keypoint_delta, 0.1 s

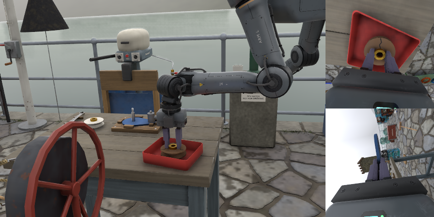R 302 401 1715, -96 0 29, 0 100 0, 8. L 10 454 1009, 0 100 0, 96 0 -28, 31. Base. Camera 507, -2 30 95, 100 6 0

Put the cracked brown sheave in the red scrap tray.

R500500500500506500499490500 L500503500469500508529500491 B500500500
